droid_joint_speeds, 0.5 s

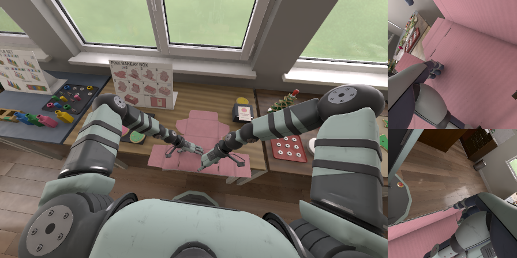R joints 111 19 34 120 5 -15 -118, 305 -36 116, 1 1 -100, -50 87 1, 61, tips 13 -11 103, 13 88 104, 5 37 63, -8 34 56. L joints 91 20 27 95 -9 -7 -107, 401 67 -2, 2 -2 -100, 0 100 -2, 81, tips 13 31 89, 18 -110 89, 3 -109 91, -10 -111 88. Torso joints 758. Base. Head 7 58. Camera 120 9 737, 52 7 -85, 12 -99 0

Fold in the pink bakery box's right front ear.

[-0.07, 0.51, -0.18, 0.33, -0.16, 0.50, 0.05, 0.25, 0.000, 0.000, 0.000, 0.000, 0.000, 0.000, 0.000, 0.000, 0.000, 0.000, 0.000, 0.000, -0.01, 0.00, 0.00, -0.01, 0.00, 0.00, 0.00, 0.00, 0.000, 0.000, 0.000, 0.000, 0.000, 0.000, -0.001, -0.003, 0.000, 0.000, 0.000, 0.000, 0.002, 0.000, 0.000, 0.000, 0.00, 0.00]
